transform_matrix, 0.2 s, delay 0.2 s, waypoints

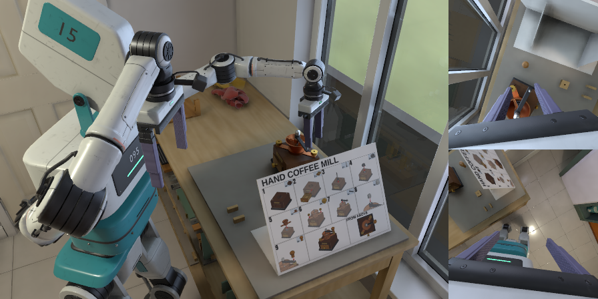R 294 -83 484, 0 0 -100, 0 -100 0, 128. L 575 471 207, 9 -4 -99, -39 -92 0, 61. Base. Camera 615 -675 1001, -25 76 -60, 96 28 -4
right matrix: 1.000 0.000 0.000 0.294 0.000 -1.000 0.000 -0.083 0.000 0.000 -1.000 0.484; gripper: 0.128
left matrix: 0.915 -0.392 0.091 0.575 -0.390 -0.920 -0.040 0.471 0.100 0.001 -0.995 0.207; gripper: 0.061
base: 0.000 0.000 0.000

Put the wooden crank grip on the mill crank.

right matrix: 1.000 0.000 0.000 0.294 0.000 -1.000 0.001 -0.083 0.000 -0.001 -1.000 0.484
left matrix: 0.985 0.029 0.170 0.621 0.030 -1.000 -0.001 0.426 0.170 0.006 -0.985 0.114
